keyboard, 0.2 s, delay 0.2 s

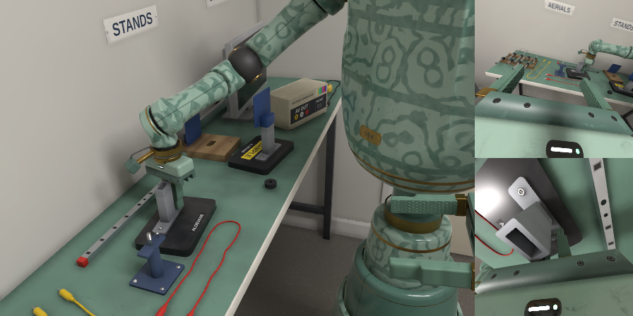R -181 531 796, 0 100 0, -80 0 60, 13. L 167 310 375, -94 12 32, 32 2 95, 110. Base. Camera 567, -3 47 88, 100 7 0

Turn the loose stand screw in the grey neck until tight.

R> a1 q23
